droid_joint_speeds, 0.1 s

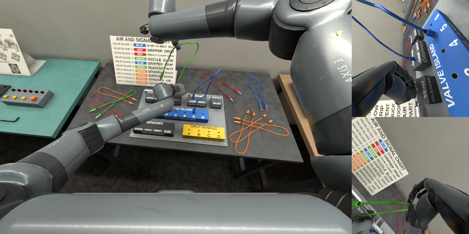R joints 104 26 -102 71 71 -71 67, 720 -12 363, 1 -35 -94, 100 -1 1, 0, tips 16 36 107, 24 53 108, 6 45 64, -14 43 56. L joints 42 21 -62 69 17 -30 -4, 686 -5 86, 53 17 -83, -39 92 -6, 7, tips 16 -35 124, 24 -58 124, 6 -58 124, -15 -74 122. Torso joints 774. Base. Head 0 57. Camera 120 0 715, 54 0 -84, 0 -100 0

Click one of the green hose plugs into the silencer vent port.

[0.00, -0.01, 0.00, -0.02, 0.00, 0.00, -0.01, 1.00, 0.000, 0.000, 0.000, 0.000, 0.000, 0.000, 0.000, 0.000, 0.000, 0.000, 0.000, 0.000, -0.06, 0.13, -0.01, 0.05, 0.28, 0.30, -0.10, 1.00, 0.000, 0.000, 0.000, 0.000, 0.000, 0.000, 0.000, 0.000, 0.000, 0.000, 0.000, 0.000, 0.000, 0.000, 0.000, 0.00, 0.00, 0.00]
